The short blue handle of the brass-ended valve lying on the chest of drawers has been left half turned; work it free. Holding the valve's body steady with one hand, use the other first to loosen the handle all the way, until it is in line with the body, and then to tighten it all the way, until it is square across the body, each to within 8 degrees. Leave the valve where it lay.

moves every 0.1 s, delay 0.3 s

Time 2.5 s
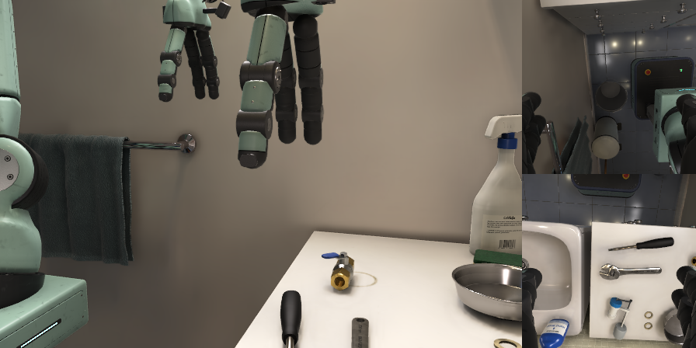C510 R502512375500600500530500595152t500408677i515590678m485590678e418454349 L465502492500600500470500404153t500592677i515409678m485409678e377441482

hold
R500501502500498499500t500504500i500497500m500497500 L502501499499502500500t500496500i500504500m500504500
R500503506501495499500t500507500i500493500m500493500 L506503497498505499500t500493500i500508500m500508500
R501505512501490498500t500510500i500490500m500490500 L511507494496509499500t500490500i500510500m500510500
R502507516501486496500t500510500i500490500m500490500 L516510492495513498500t500489500i500510500m500510500
R502509521502483495500t500509500i500490500m500490500 L522513490494516498500t500491500i500510500m500510500
R501511525502482495500t500507500i500489500m500489500 L527515488493517498500t500493500i500510500m500510500
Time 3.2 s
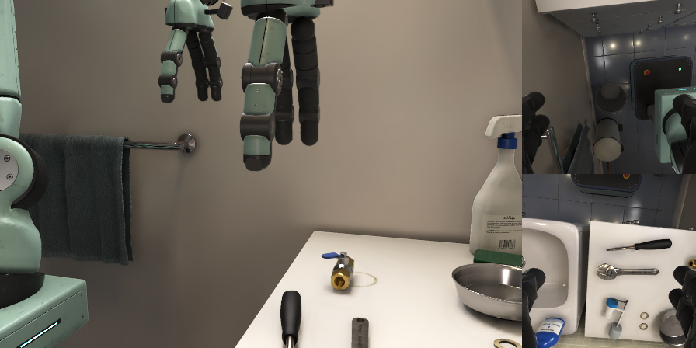C510 R503513377502600501522499597145t500415677i515583679m485583679e418454349 L467504490501600497463497407145t500585677i515417678m485417678e379441483

R502514528502482495500t500506499i500490499m500490499 L531518486492517497500t500494500i500511500m500511500
R504515532502482495500t500506499i500490499m500490499 L533521484492517497500t500494500i500511500m500511500
R503516533503482495500t500506500i500490500m500490500 L533521484493516497500t500494500i500511500m500511500
R503516532503482494500t500507500i500489500m500489500 L534521483493516497500t500493500i500511500m500511500
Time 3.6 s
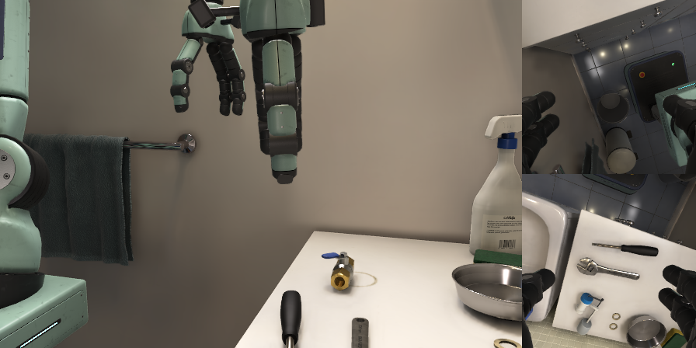C510 R504519389509599505493496600119t500427677i515568678m485568678e417453349 L480511484501599485439489421120t500573677i515432678m485432678e389441487

R503516531503482494500t500508500i500488500m500488500 L533522484493517497500t500492500i500511500m500511500
R503516531502482495500t500509500i500495500m500495500 L533523484493517497500t500492500i500511500m500511500
R503517532502482495500t500509500i500495500m500495500 L533523484493517497500t500491500i500512500m500511500
R503518532502482495500t500509500i500497500m500497500 L533523484492517497500t500491500i500510500m500510500
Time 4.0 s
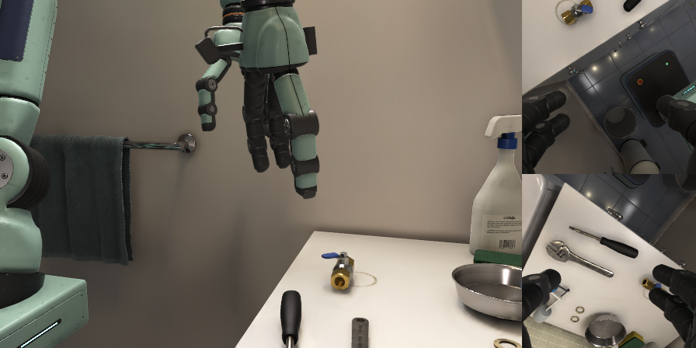C510 R506525403514598511466494594098t500435677i515555678m485555678e418454351 L494520477499597475421484440098t500565677i515445678m485445678e404442489

R503517531503482495500t500499500i500499500m500499500 L533523485492517497500t500491500i500505500m500505500
R503518530503482495500t500504500i500493500m500493500 L532524485493516497500t500491500i500503500m500504500
R503519530503482495500t500499500i500499500m500499500 L532526485493516497500t500491500i500502500
R503519530502482495500t500504500 L531526485493516497500t500500499
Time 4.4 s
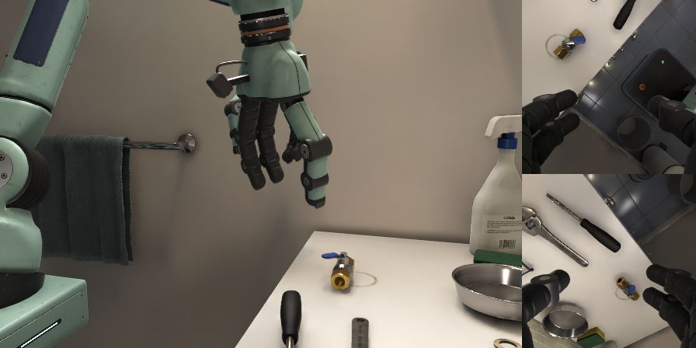C510 R507533417517597518442495581089t500442677i515553678m485553678e422457354 L508530470494594465409481464078t500554677i515455678m485454678e423446490

R503520529502482494500t500503500i500499500m500499500 L531527485493517497500t500494499i500508499m500507499
R503521529503482494500t500512499i500492499m500492499 L530527485493517497500t500498500i500501500m500501500
R503521527503482495500t500501500i500501500m500501500 L529527486492516497500t500499500
R503521525502482495500t500503500i500501500m500501500 L527527487492516497500t500498500i500497500m500497500
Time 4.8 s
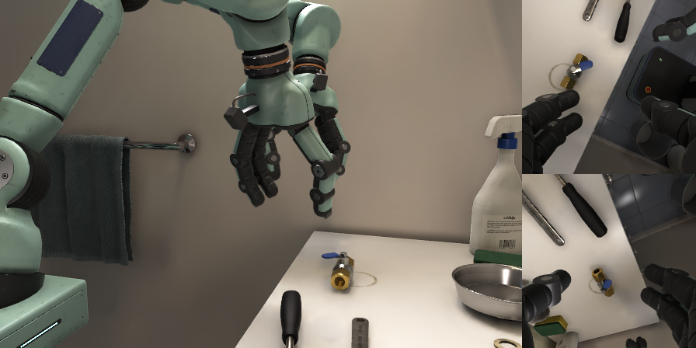C510 R509541429518595524424498565084t500444677i515551678m485551678e427462356 L519540464489590459403482487070t500550677i515457678m485457678e441455490

R503519522502482495500t500497500i500505500m500505500 L523526490493516497500
R502516518503482495500 L518522491494516497500
R501512512503485496500i500502500m500502500 L514516493494514498500
R500510509502489497500 L510512495495510498500
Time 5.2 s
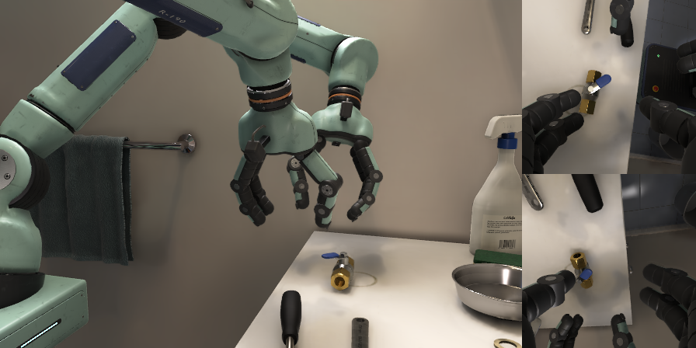C510 R510549440518593532410502543079t500449677i515550678m485550678e434468358 L531552458480586453402485513067t500546677i515457678m485457678e459467490

R500506506501494498500 L505507498497505499500
L501502499499502499500
L500500499
R500499499500500500500
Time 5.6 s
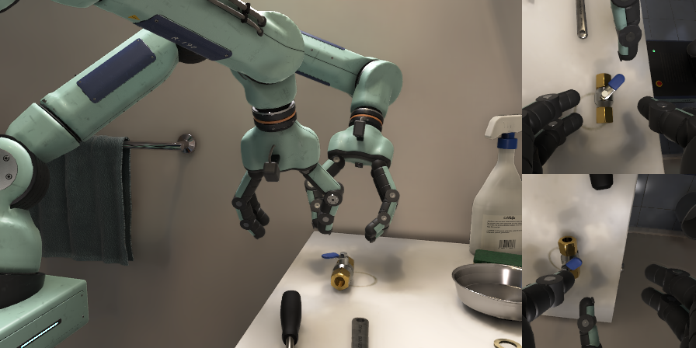C510 R510554444516591537404506527081t500447676i515551678m485551678e437472357 L535557456475583450405488529067t500546676i515457678m485456678e467476490

hold
hold
R499501502 L499504499t500498500i500502500m500502500
R499502504 L499510499t500495500i500505500m500505500
R499504507 L499517498
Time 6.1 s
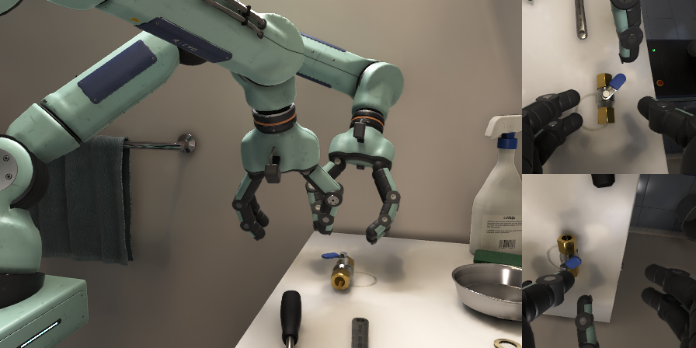C510 R511554444516591537404506526082t500447676i515551678m485551678e437472357 L535557455475583451405489530067t500546676i515457678m485456678e467476490

R499505509 L500521497t500495500i500505500m500505500
R499507510 L499522497t500495500i500505500m500505500
R499508511 L499522497t500495500i500505500m500505500
R499510510 L499518498t500495500i500505500m500505500
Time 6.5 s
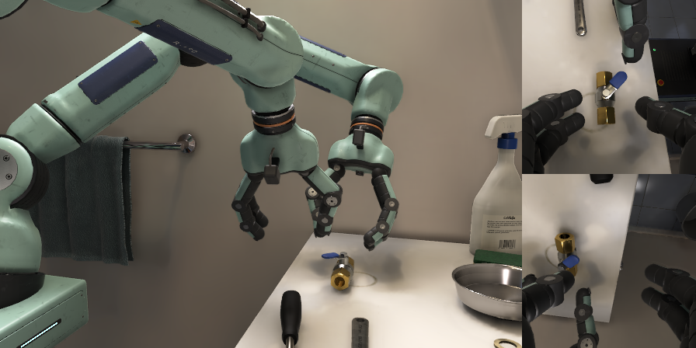C510 R510555447516591537404506527082t500447676i515551678m485551678e438473359 L535564455475583451405489530058t500541677i515461678m485461678e468478490

R499511508 L499513498t500495500i500505500m500505500
R500512506 L499507499t500495500i500505500m500505500
R500512506 Lt500495500i500505500m500505500
R501512505 Lt500495500i500505500m500505500
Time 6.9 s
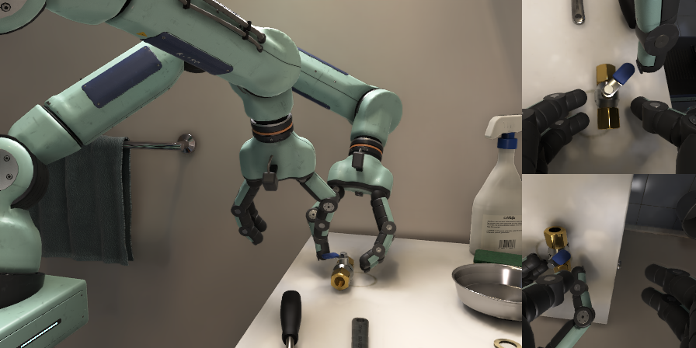C510 R510559451516591537404506527082t500447676i515551678m485551678e439475362 L534571454475583451405489530046t500535677i515467678m485467678e470480490

R500511504 Lt500495500i500505500m500505500
R500509502 Lt500495500i500505500m500505500
R500506501 Lt500495500i500505500m500505500
Lt500495500i500505500m500505500
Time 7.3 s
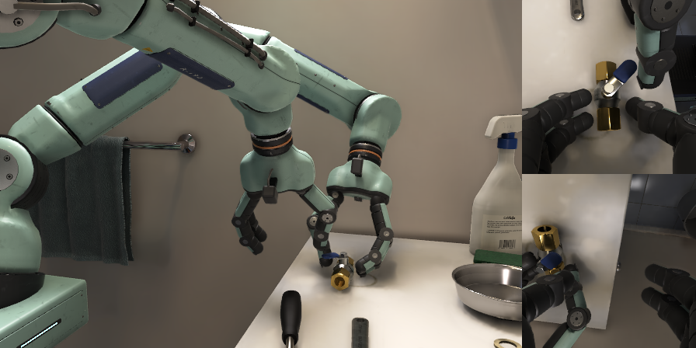C510 R510564453516591537404506527082t500447676i515551678m485551678e441478364 L534572453475583451405489529036t500530677i515472678m485471678e470480490

Lt500495500i500505500m500505500
Lt500495500i500505500m500505500
Lt500496499i500503499m500503499
Lt500486494i500510496m500510496
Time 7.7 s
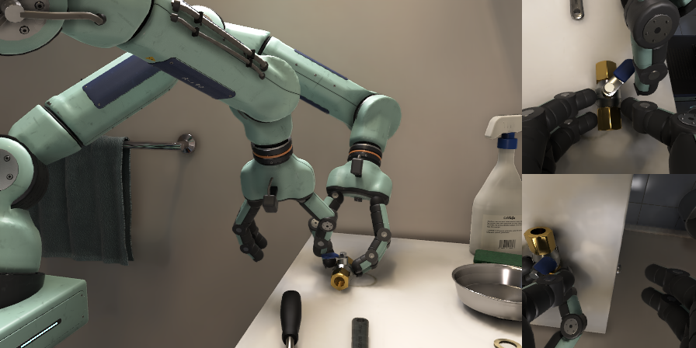C510 R510566453516591537404506527082t500447676i515551678m485551678e441478364 L534572454475583451405489529025t500524677i515477678m485476678e470480490

R500501500 L500503500t500477489i500517493m500517493
R501504499 L500507500t500475488i500519492m500519492
R502505497 L500511500t500475489i500520493m500520493
R504505494 L500516500i500519493m500519493
R504503491 L500518501501500501500
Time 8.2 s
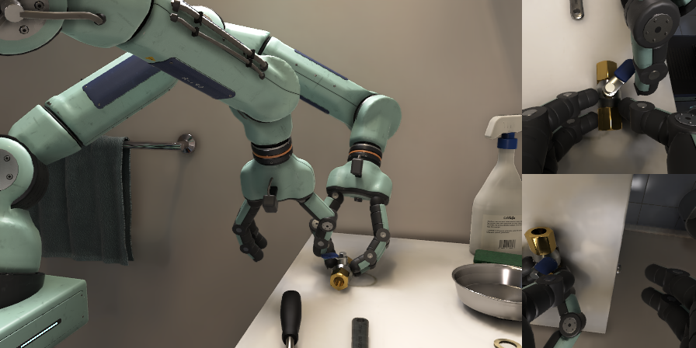C510 R510567453516591537404506527082t500447676i515551678m485551678e441479364 L534572453475583450405489529020t500522676i515480677m485479677e470480490

R505503489
R507503486
R508503485t500497500
R508503486
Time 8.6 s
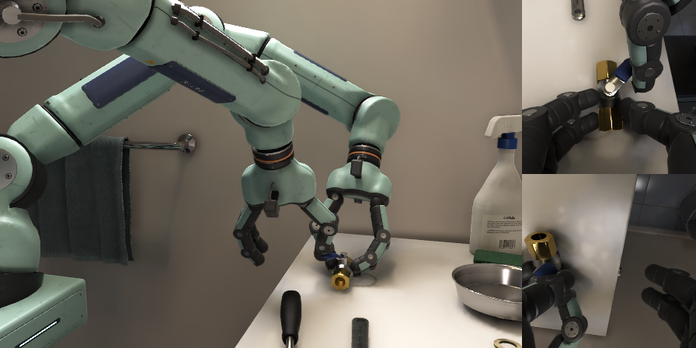C510 R511567451516591538404507526080t500449676i515551678m485551678e442479362 L535573453476583450405490529020t500522676i515480677m485480676e470481491

R510502489500501501500t500494501 L498517503
R509502492t500493501
R507502495t500492501
Rt500491500
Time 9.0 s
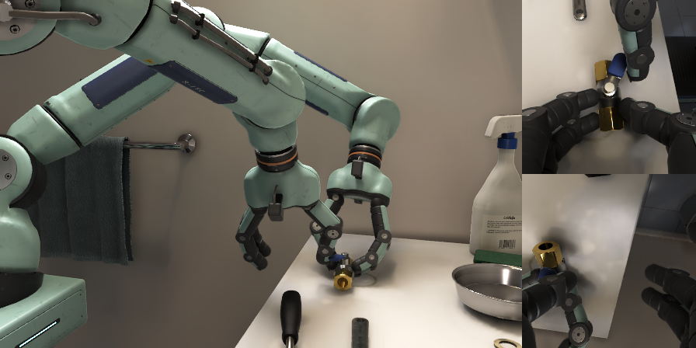C510 R512568447516591538403507525078t500451676i515551678m485551678e442479359 L535573453476583449405490528020t500522676i515480677m485480676e470481491

Rt500491500 L498517502
Rt500491500
Rt500491500
Rt500490500
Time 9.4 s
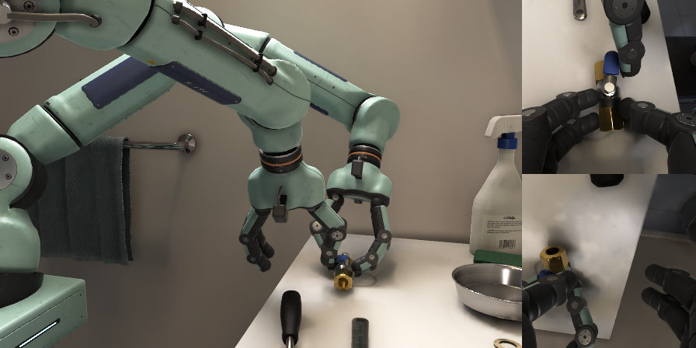C510 R513568446516591538403507525079t500450677i515551678m485551678e443479359 L535573453476583449405490528020t500522676i515480677m485480676e470481491

R506502496 L498518502
R507502495t500490500 L498519502
R508502494t500490500 L498520502
R507502493 L498521503
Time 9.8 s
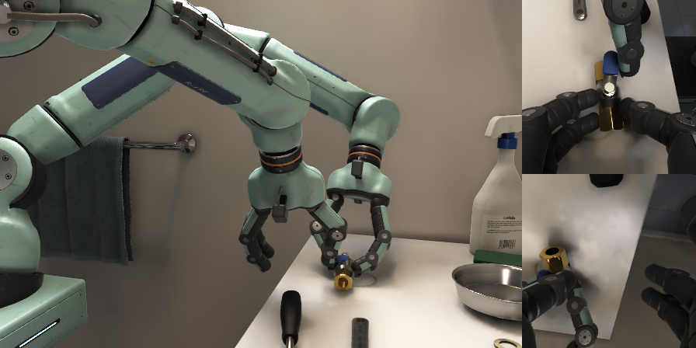C510 R513568446516591538404507525081t500448677i515551678m485551678e443479359 L535573453477583449405490528020t500522676i515480677m485480676e470481491

R507502493 L498522503
R508502494
R508502495
hold
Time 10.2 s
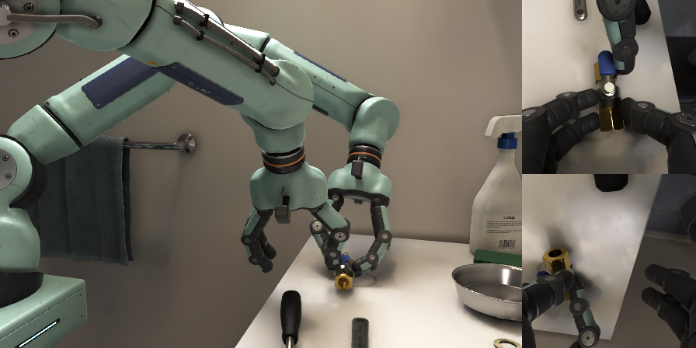C510 R514568444516591538403506525081t500447677i515551678m485551678e443480358 L535573453477583449405490528020t500522676i515480676m485481676e470481491

Rt500490499
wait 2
R499501498497502500500t500487499i500502500m500502500
R492501499494503500500t500482499i500506500m500506500
R488500497491503500500t500479498i500509500m500509500
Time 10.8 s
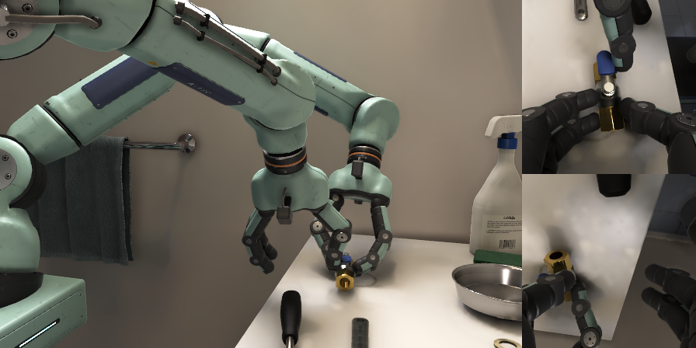C510 R514568444516591538403506525081t500448676i515551678m485551678e443480358 L535573453477583449404491528020t500522676i515479676m485481675e470481491

R489500492489504500500t500480498i500511500m500511500
R496501489488504500500t500481498i500511500m500511500
R504502489488503500500t500489499i500512500m500512500 L498521502
R511504493488503500500t500498501i500512500m500512500
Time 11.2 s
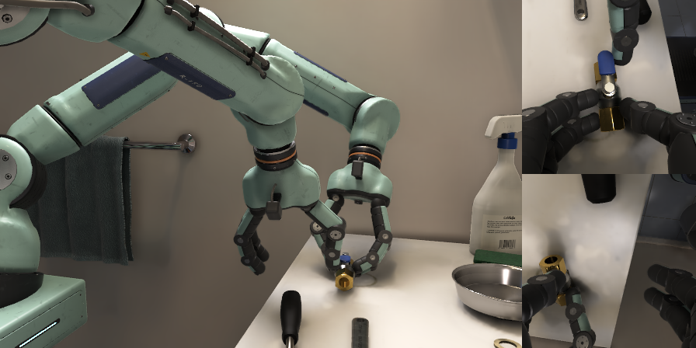C510 R510568442517594528404509528103t500432676i515558678m485558678e439475363 L535573453477583449405491528020t500523676i515480676m485481675e470481491

R514505498488503500500t500501502i500512500m500512500
R510505504490503500500t500499502i500511500m500511500
R503505507492502500500t500496502i500509500m500509500
Rt500496501i500506500m500506500 L498521503
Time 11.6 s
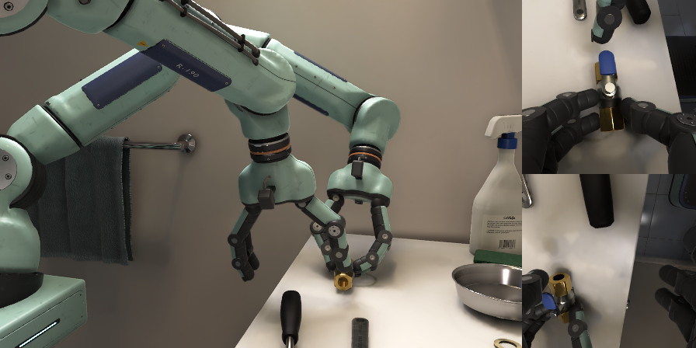C510 R511568438518598512406514530131t500419675i515572678m485572678e438477373 L535573453477583449405491529020t500523676i515480676m485481675e470481491

R501502502t500498500
hold
hold
hold
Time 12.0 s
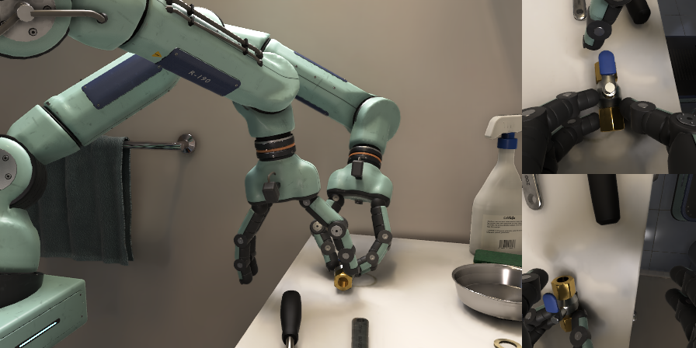C510 R513569439519598502406517531146t500415677i515583678m485583678e437479379 L535573453476583449405491529020t500523676i515480676m485481675e470481491

hold
hold
R503502501
R504503501
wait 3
